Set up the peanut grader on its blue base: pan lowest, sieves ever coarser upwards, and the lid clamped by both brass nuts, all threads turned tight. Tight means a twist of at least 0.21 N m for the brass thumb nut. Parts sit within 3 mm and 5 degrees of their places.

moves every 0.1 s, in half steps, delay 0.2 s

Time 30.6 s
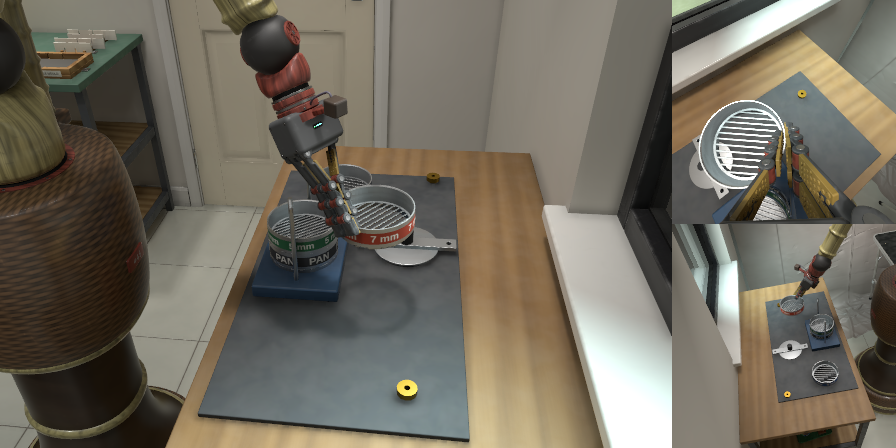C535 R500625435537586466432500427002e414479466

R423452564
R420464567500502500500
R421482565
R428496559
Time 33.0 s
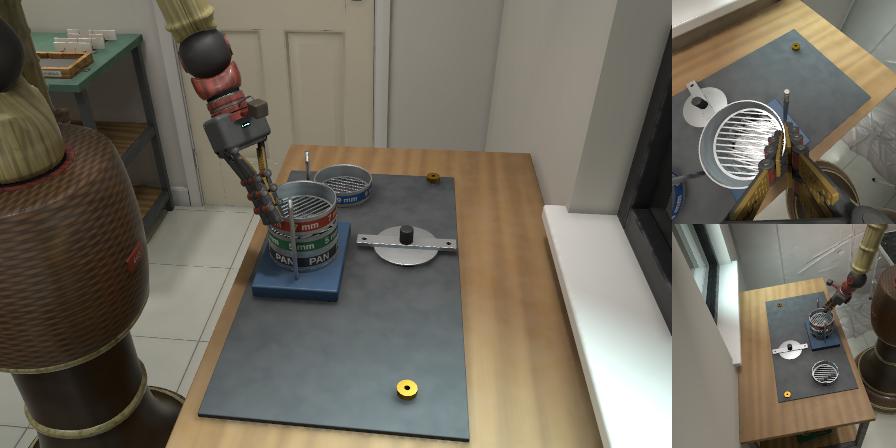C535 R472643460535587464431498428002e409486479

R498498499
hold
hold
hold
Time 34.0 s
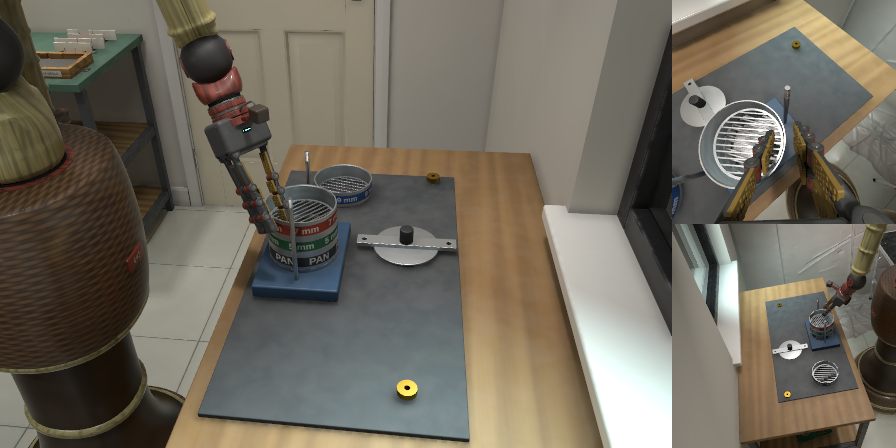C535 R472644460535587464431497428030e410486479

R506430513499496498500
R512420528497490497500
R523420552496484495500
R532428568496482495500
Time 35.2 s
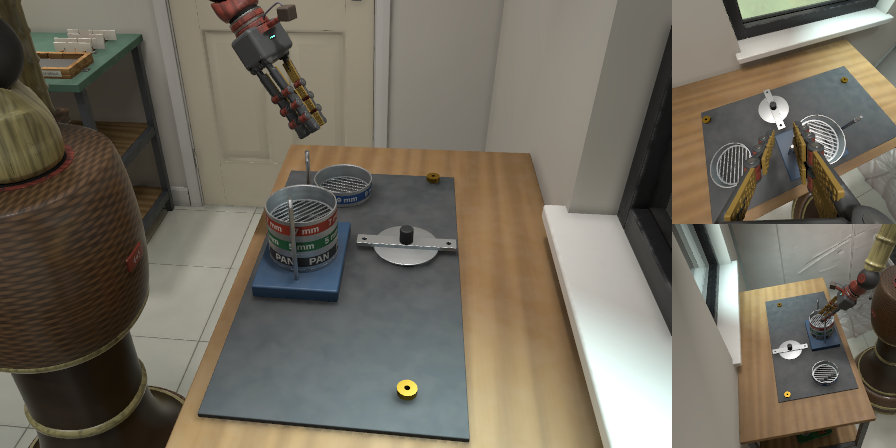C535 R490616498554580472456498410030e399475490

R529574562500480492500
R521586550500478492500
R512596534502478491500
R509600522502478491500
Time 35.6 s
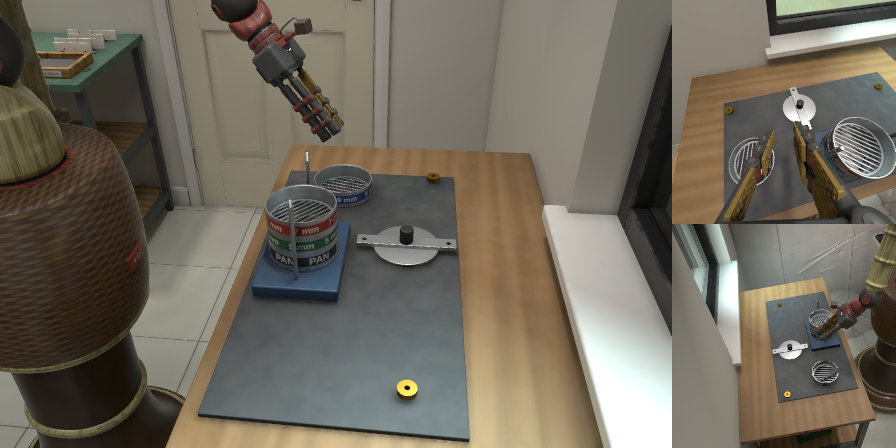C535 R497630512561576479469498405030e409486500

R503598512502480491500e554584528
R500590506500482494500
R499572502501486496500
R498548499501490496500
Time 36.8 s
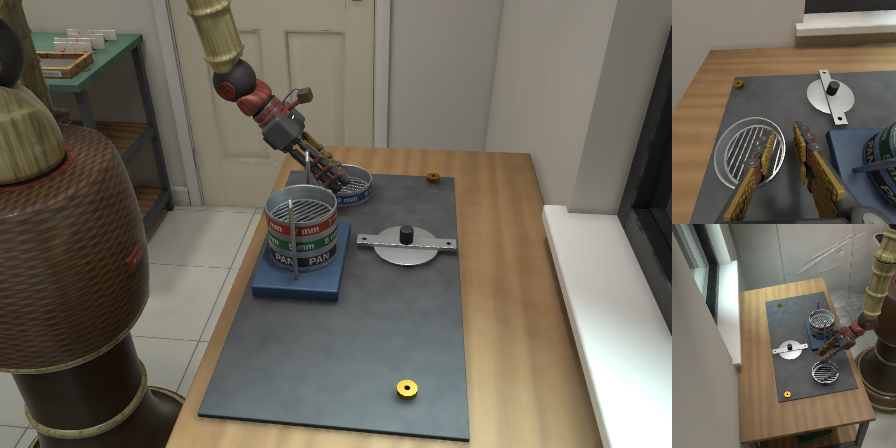C535 R499660517569572490486500401030e423510507

R496532499
R498520499
R498508499500500500500
hold
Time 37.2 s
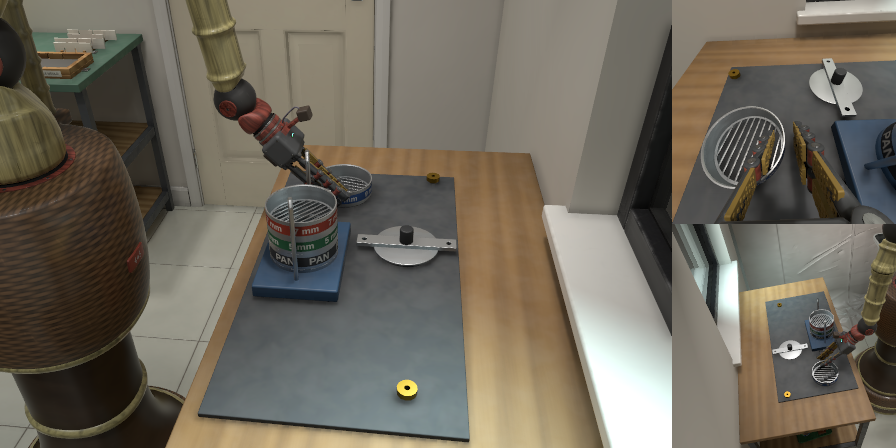C535 R499667517570571491487501401030e426517509

R498496499
hold
hold
hold
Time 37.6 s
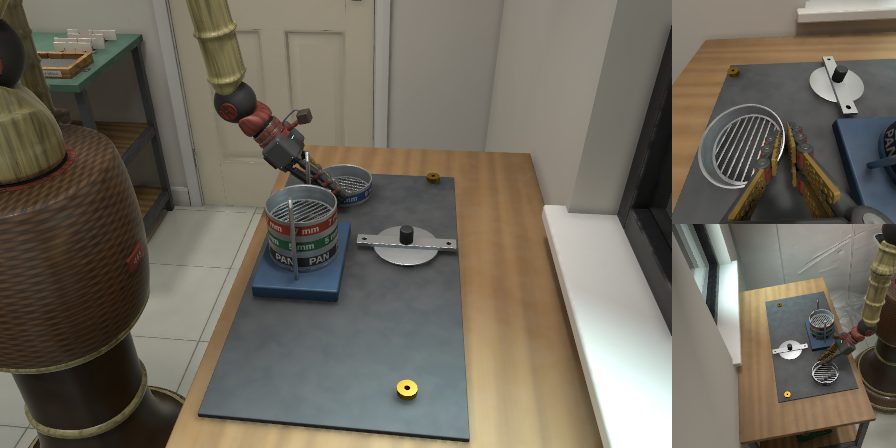C535 R499668517570571491487500401004e427517509

hold
hold
R498474499500502500500
R497448497500504500500
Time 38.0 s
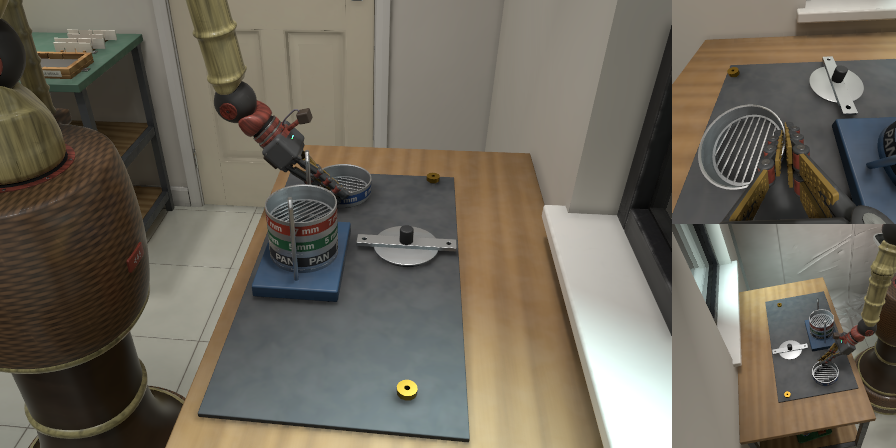C535 R499668517569571491487500401003e427517509

R496416495502510499500
R492400488502516499500
R491388482502520499500
R488388474500522500500
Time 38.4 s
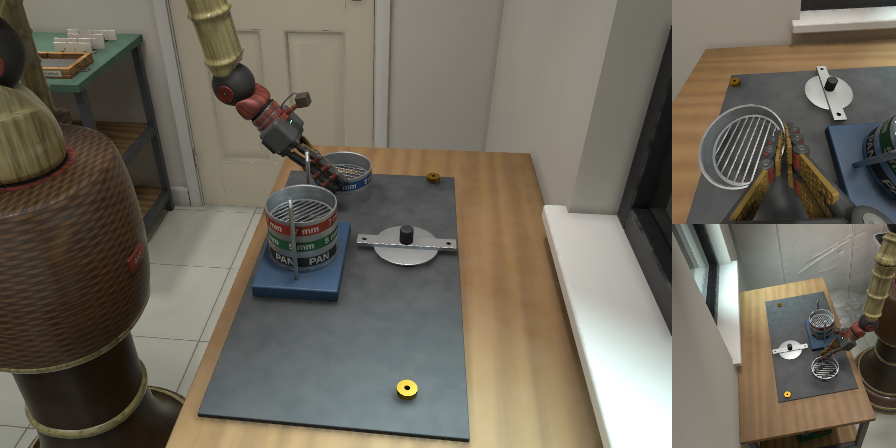C535 R498654516569572487481500402003e420505506

R484390465500524500500
R479394458499524498500
R474400447501522498500
R469408436501522498500
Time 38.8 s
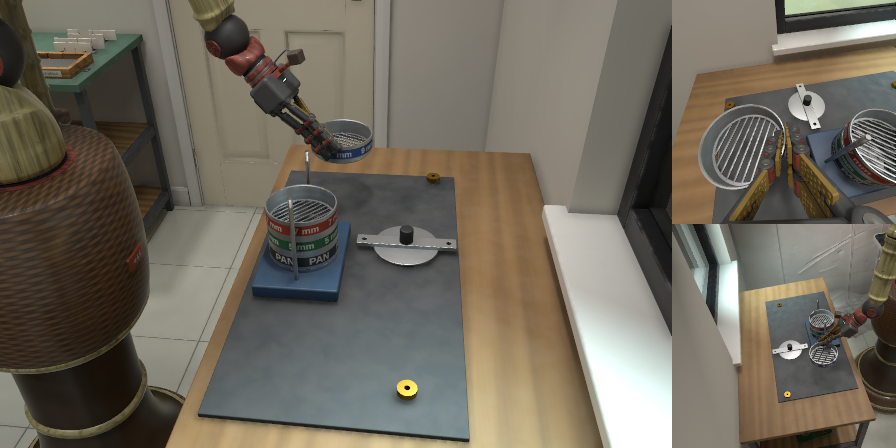C535 R495633509566572477466501406003e409489500

R463418423500522500500
R458430414500524500500
R456448407500524500500
R452464401499524498500
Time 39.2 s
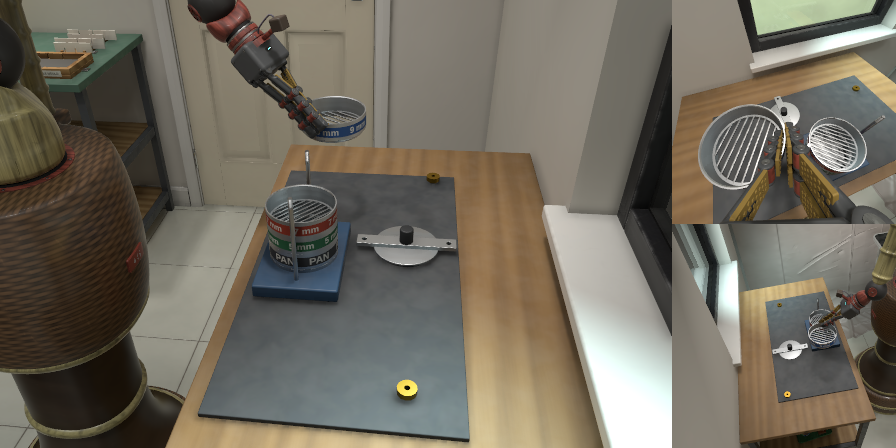C535 R488616495562572468453502412003e396478490

R451482396499522498500
R449494396500522500500
R451508402500522500500
R456516413498520501500
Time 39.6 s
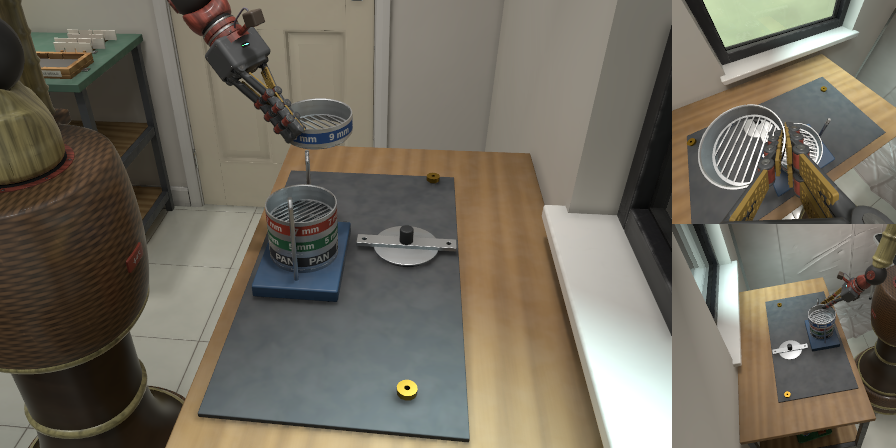C535 R479612475557572460440502420003e387474482

R465518431498516499500
R476512453499512498500
R486506475
R493500490500502500500
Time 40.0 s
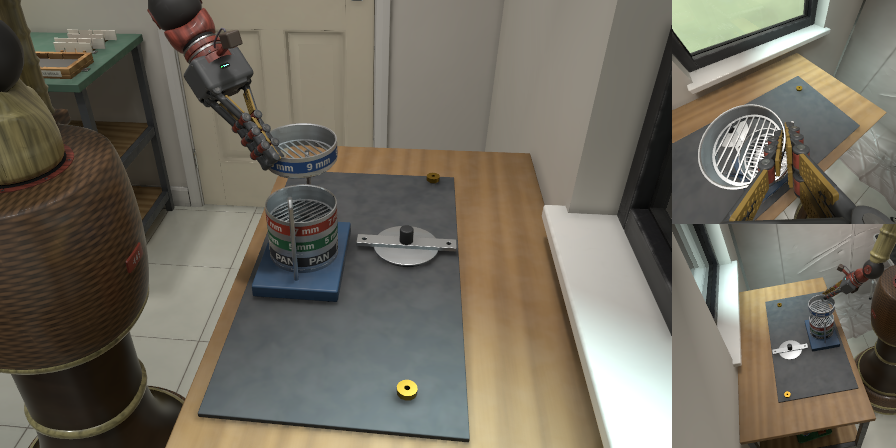C535 R472616461552571453432502427003e387475479

hold
hold
R498518499
R498542499500500500500
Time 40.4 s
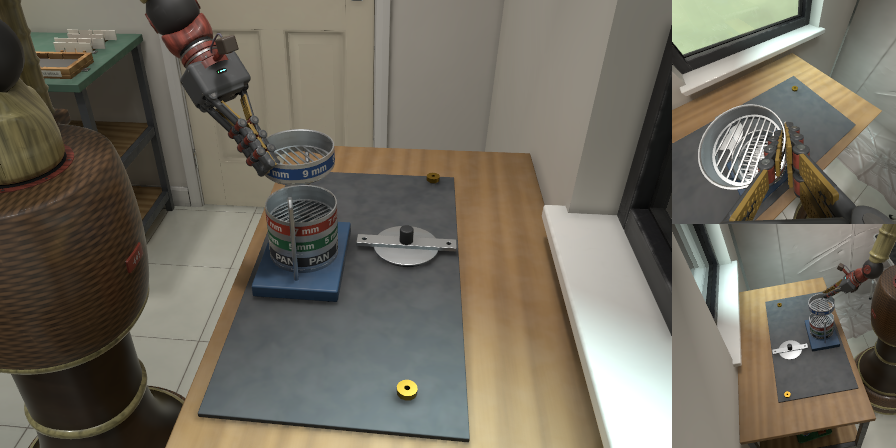C535 R472616460551571452431501428003e387475479

R499564498498500501500
R502566499
R498554499
R496536499500500500500
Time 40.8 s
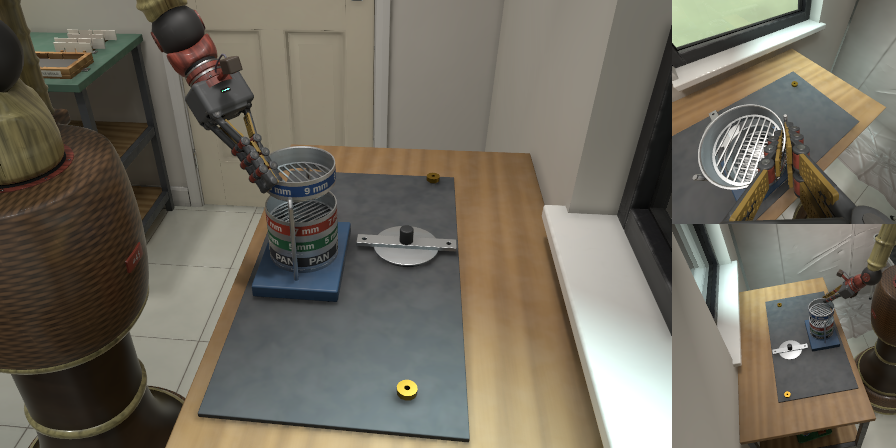C535 R472628460551571451431500428003e398482482

R496524499
R498518499500500500524
R498510499
hold
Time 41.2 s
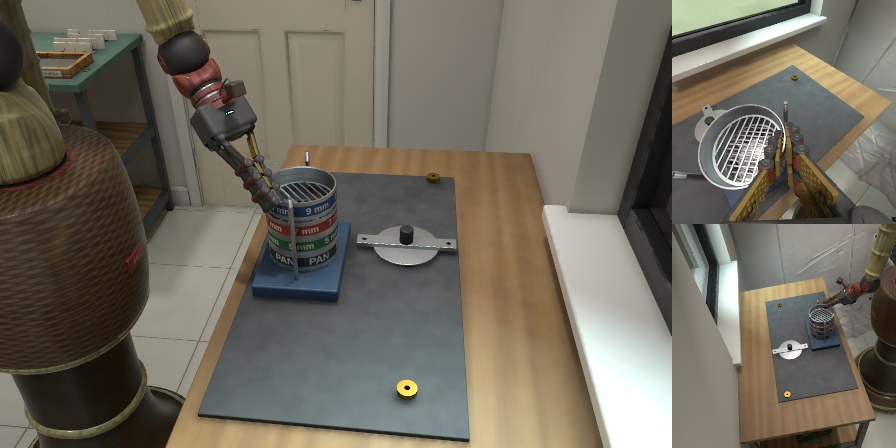C535 R472635460550571451431499428003e403487484

hold
hold
hold
hold
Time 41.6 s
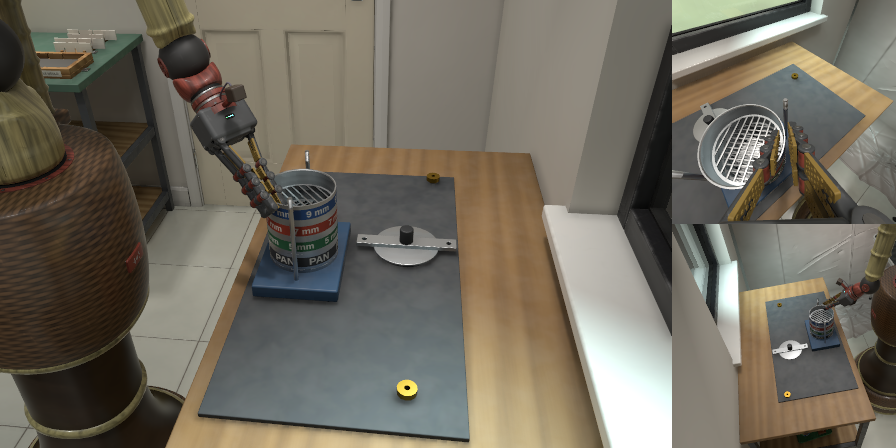C535 R472636460550571451431499428022e404487484

hold
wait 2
R498476499500500500516
R499454498
R513432502502508499500
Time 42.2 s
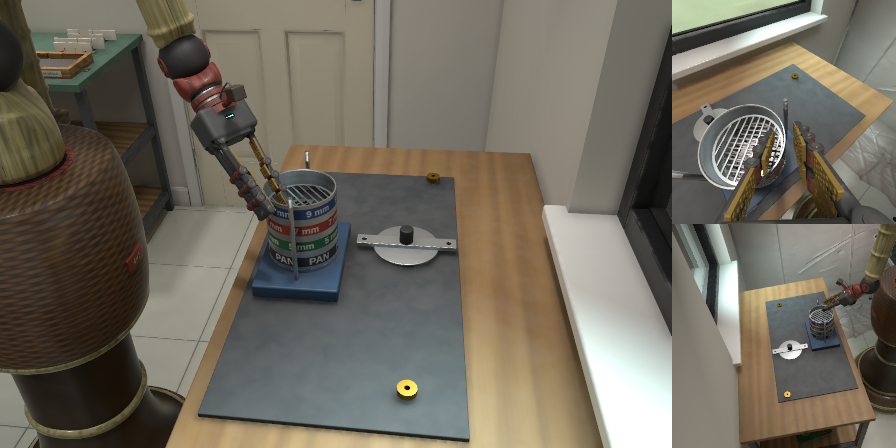C535 R472635460550571451431499428030e403487484

R527428507502518499500
R553440516500528500500
R569458523500534500500
R582474530501538502500
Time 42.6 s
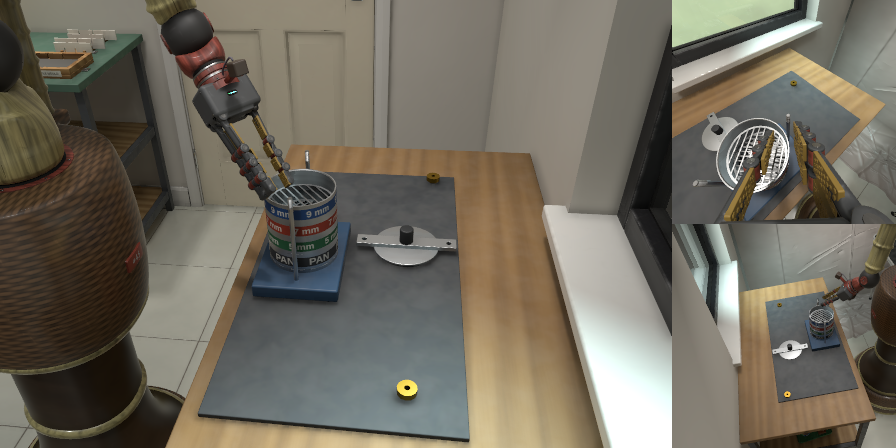C535 R476622461547571448425500434037e399479484

R584482530500538500500
R583496528500536500500
R581506526501536498500
R579518527501536498500
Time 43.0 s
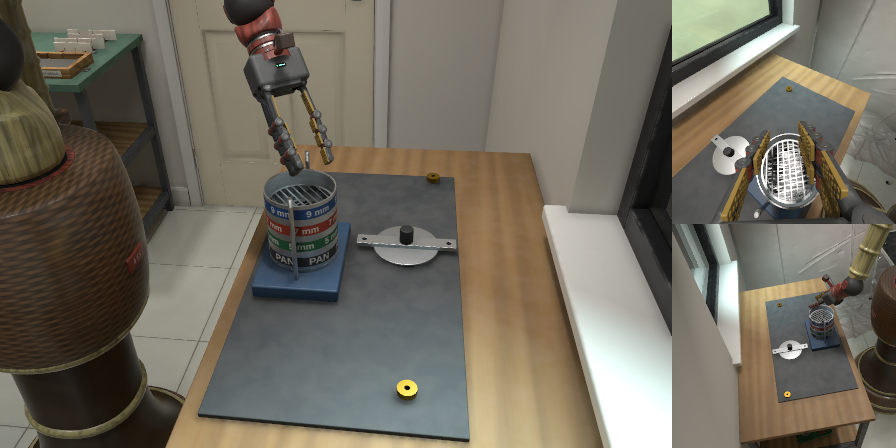C535 R493618467531572438410499456046e415484490

R577528528501536498500
R572540527500536500500
R569548523502534499500
R562556521501534498500
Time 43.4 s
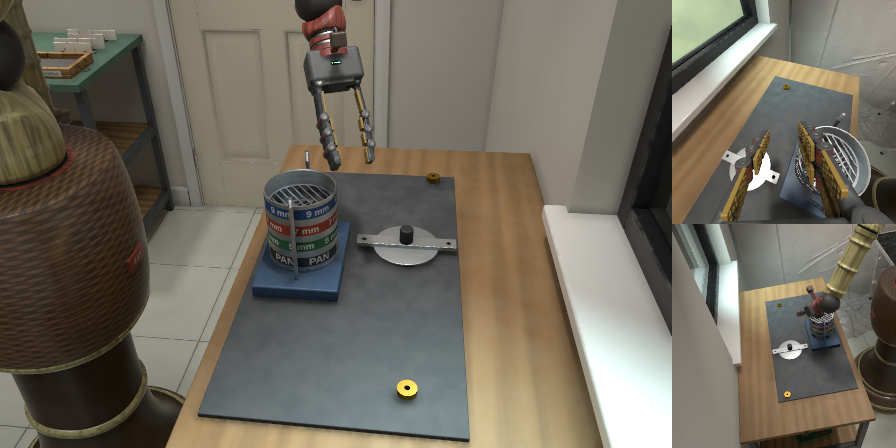C535 R509623473513572432402500481046e434498497

R558560519501534498500
R551568516501536498500
R546572516501536498500
R541574513501534498500
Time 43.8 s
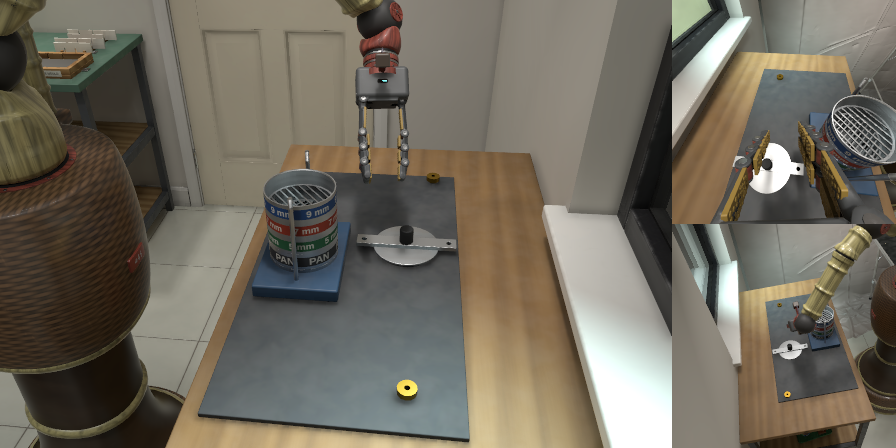C535 R522636478495573432400499506046e452518501

R534570511501532498500
R523556508501524498500
R514538504499516498500
R507516502499508498500
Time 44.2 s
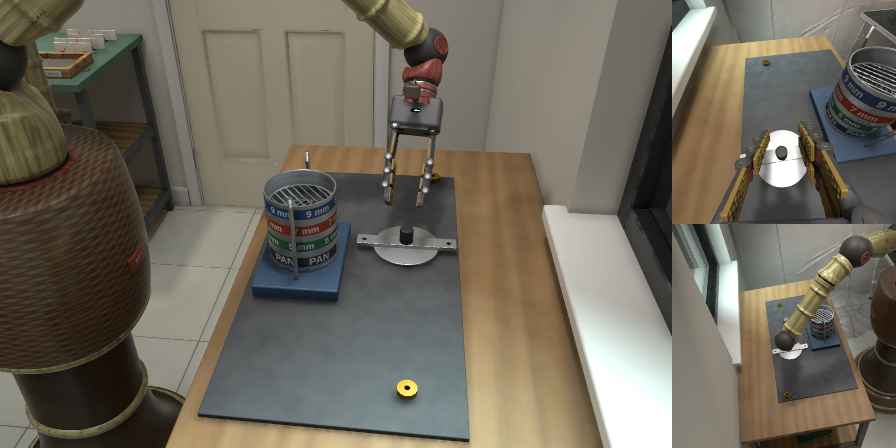C535 R531651481479573435405500531046e463540501

hold
hold
R497496497
hold
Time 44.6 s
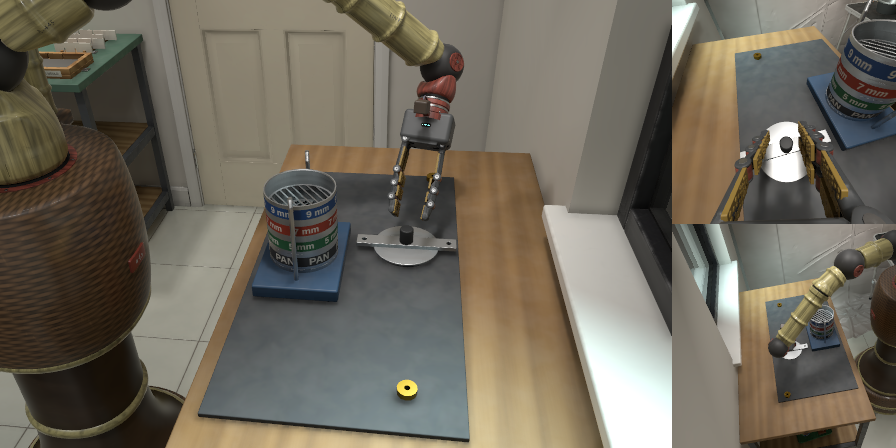C535 R533655482476573436407500536046e465544501

hold
R496514499
R493528498
R493538498
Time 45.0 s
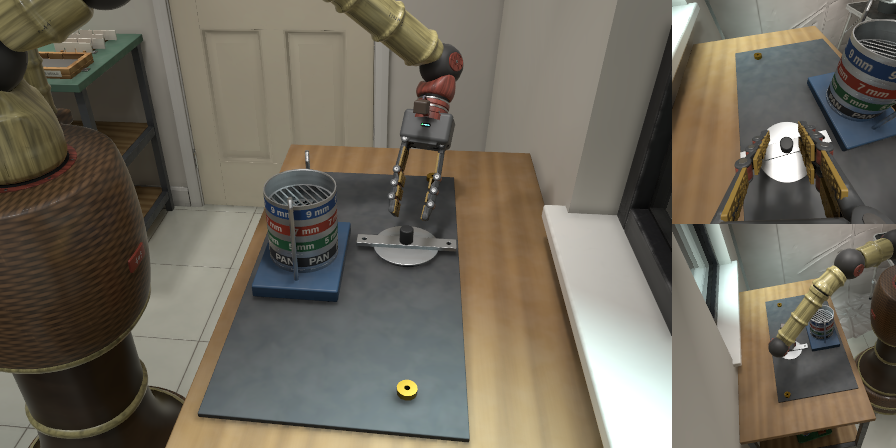C535 R533656482476573436407500536046e465544502

R495534497500500500460
R496528499500500500460
R495520497502500499460
R498506499
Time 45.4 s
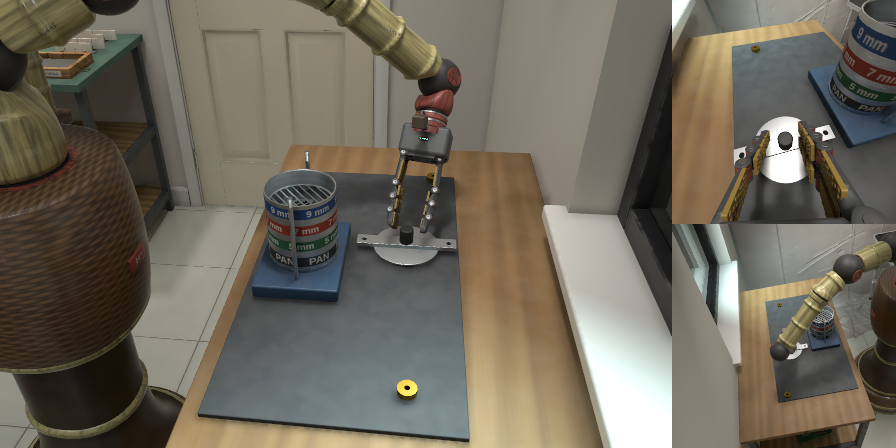C535 R532664482475573436407500536046e466550502

hold
R498496499499500498460
R498496499500500500463
R498496499500500500500
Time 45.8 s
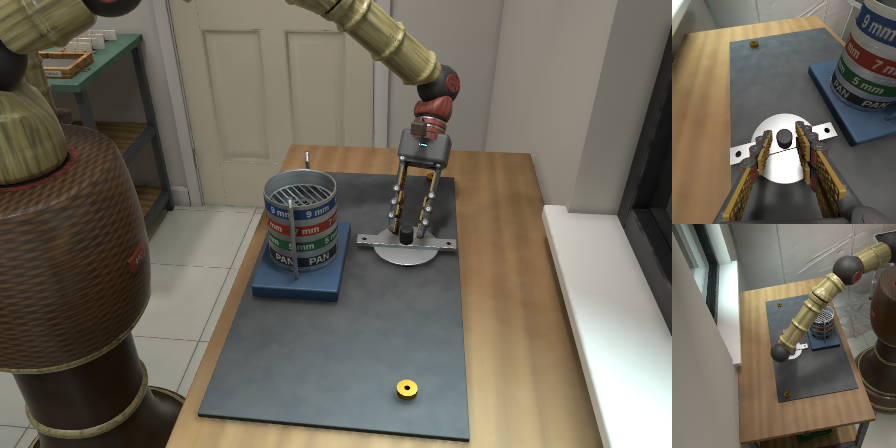C535 R532665482476573436407500536029e467551502

hold
hold
hold
R498476499500496500500
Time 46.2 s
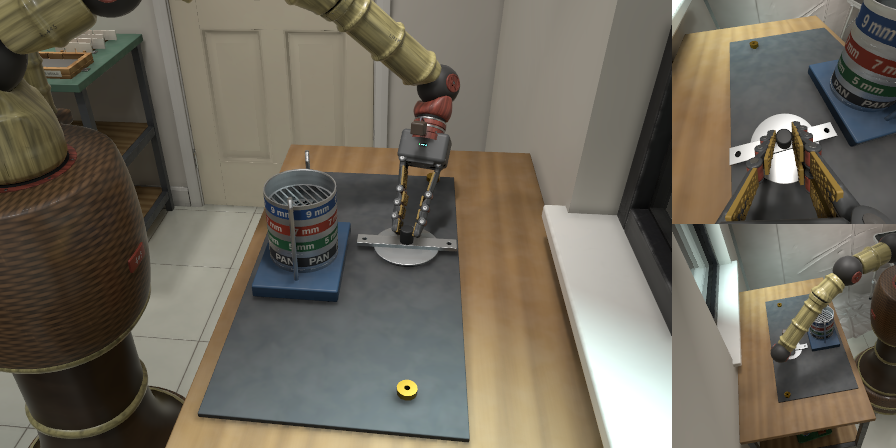C535 R532665482476573436407500536025e467551502

R497454497500490500500
R498432499499480498500
R493426498500470500500
R491424498500464500500
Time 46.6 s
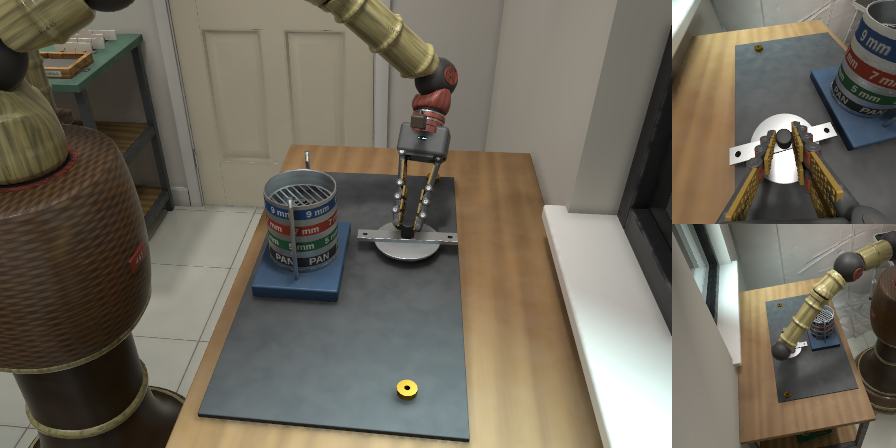C535 R532659482481573435404500529025e464543502

R491428496500464500500
R489430497500464500500
R486430494499464502500
R481430493499464502500
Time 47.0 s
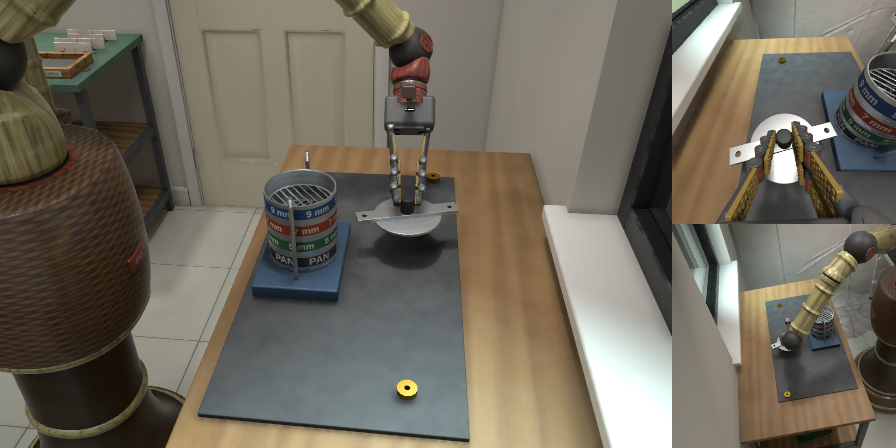C535 R530645481499573432400501503025e455524503

R477430494500464500500
R473432493500464500500
R471434492500464500500
R466440489499464502500
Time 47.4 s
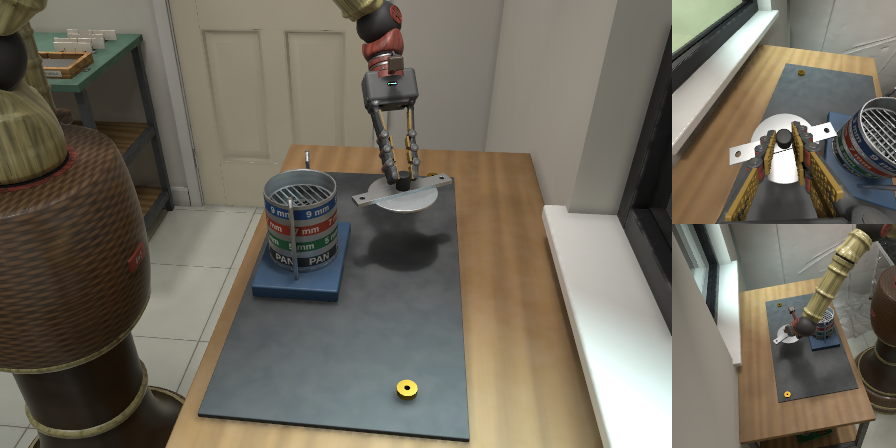C535 R527631480517573434403501477025e442507500

R461442488499464502500
R456446486499464502500
R452450485500466500500
R446458485500466500500
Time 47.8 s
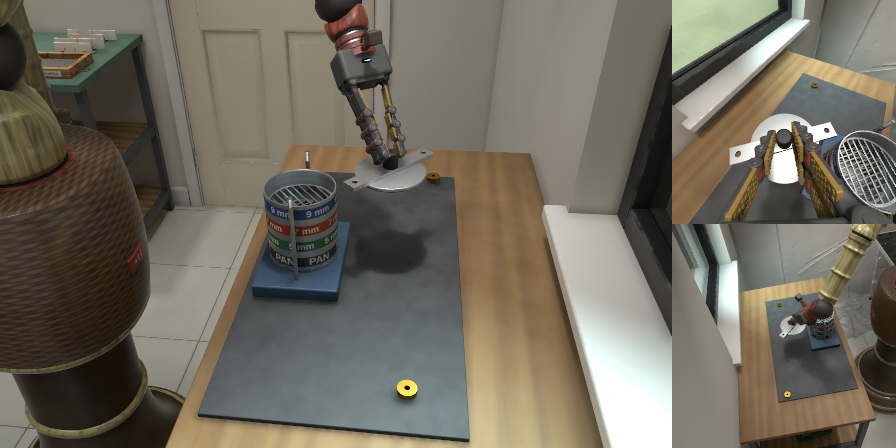C535 R519620478533573440412500452025e428493495

R441464484500464500500
R439472484500464500500e430456468
R437478483501464502500e430460466
R436486481499464502500e434470467
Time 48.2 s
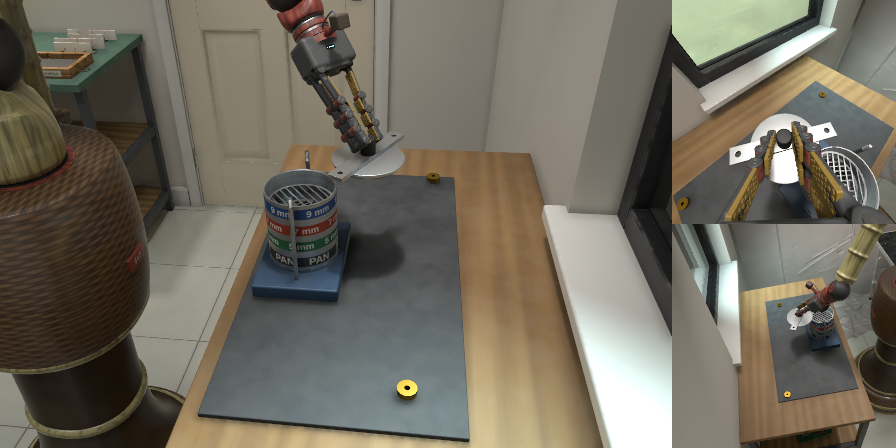C535 R508613475548573451428501431025e411482488

R434494482498464501500e434476465
R434500482500464500500
R435504484501466502500
R444506485501470502500
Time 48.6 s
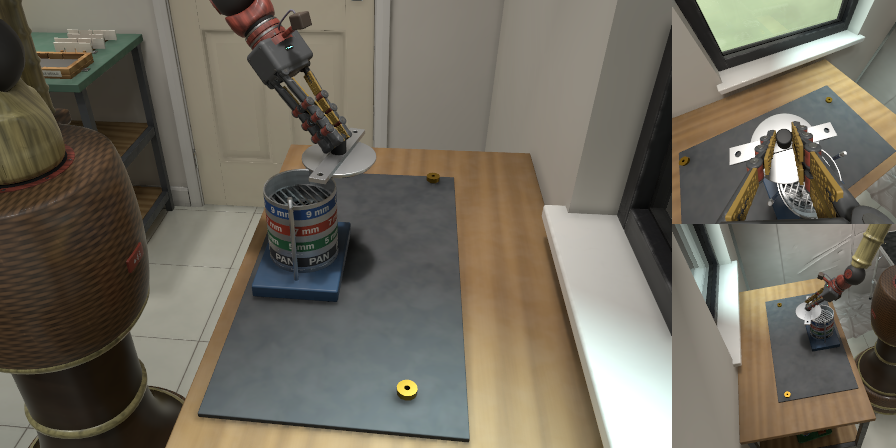C535 R495612472559573465448500414025e395476481

R455506490500476500500
R475504493500486500500
hold
hold
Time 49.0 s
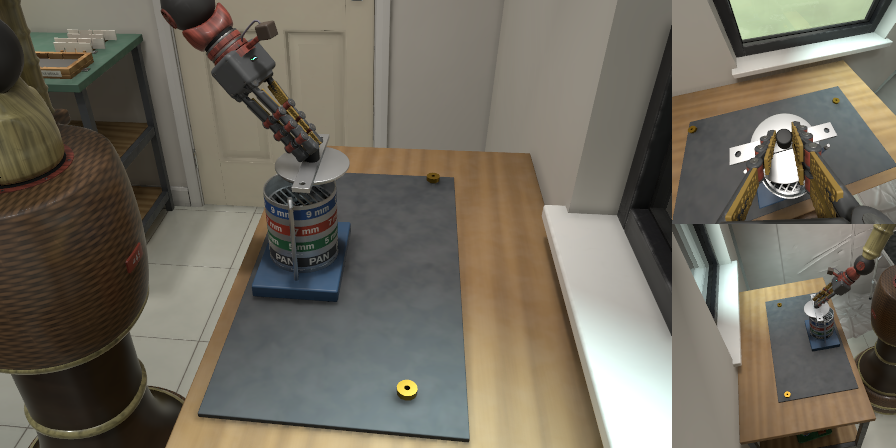C535 R486614470564573476464500407025e384476476

hold
R479494500
R463494502
R467502501
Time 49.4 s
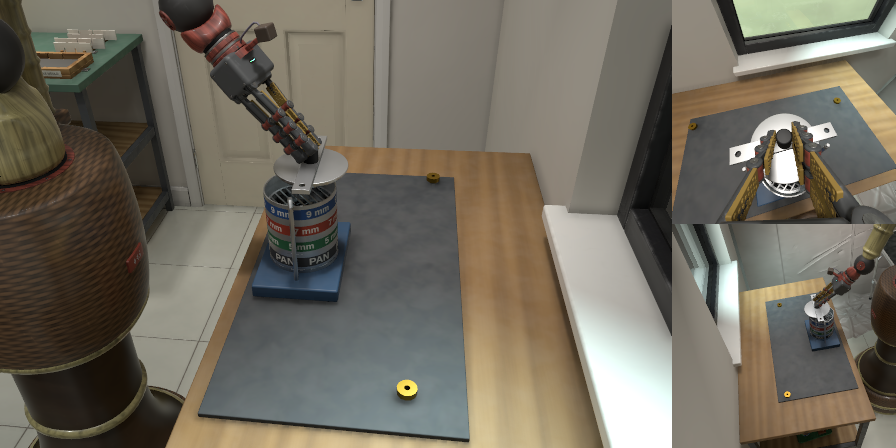C535 R486614470563573475464500407025e384476476

R484510501
R498518499
R500518500
R498516499
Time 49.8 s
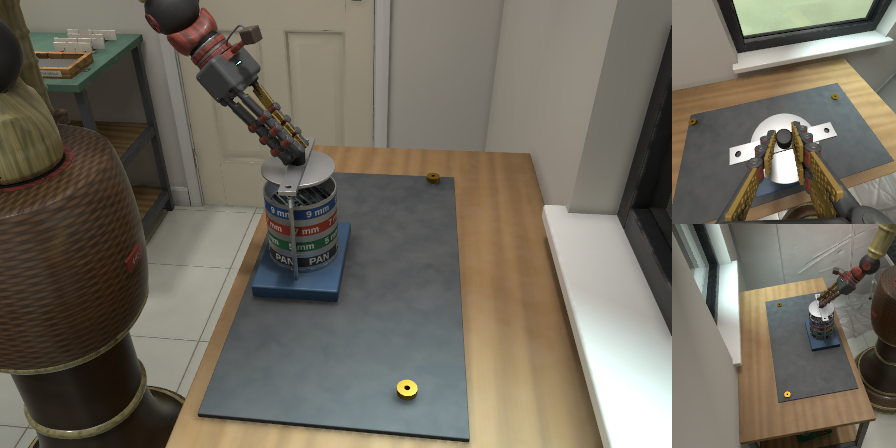C535 R482616471563573475464500407025e383477476

R496514499
hold
R496506499
hold
